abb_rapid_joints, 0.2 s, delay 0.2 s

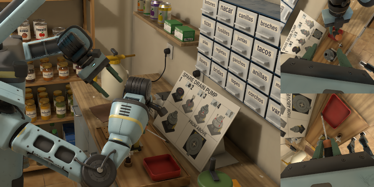R joints 66 34 -40 105 -111 99 90, 491 -162 221, 24 34 -91, -55 -72 -42, 26. L joints 103 12 -74 117 -121 94 -154, 400 -65 347, 63 -31 -71, -77 -35 -54, 66. Torso joints 518. Base. Camera 79 -1225 877, 32 85 -42, 94 -33 3
T_ROB_R: MoveAbsJ [65.5,34.2,-40.0,104.9,-110.5,99.3,90.0], vmax, fine, tool0;
T_ROB_R: g_MoveTo 25.7;
T_ROB_L: MoveAbsJ [102.8,11.7,-73.5,117.4,-121.1,93.7,-154.2], vmax, fine, tool0;
T_ROB_L: g_MoveTo 66.1;
Set_torso [517.8];
Set_base [0.0,0.0,0.0];

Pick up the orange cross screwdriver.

T_ROB_R: MoveAbsJ [66.1,28.4,-35.3,102.5,-105.4,97.0,107.2], vmax, fine, tool0;
T_ROB_R: g_MoveTo 0.1;
T_ROB_L: MoveAbsJ [102.8,11.7,-73.6,117.4,-121.1,93.7,-154.2], vmax, fine, tool0;
Set_base [0.0,0.1,0.0];
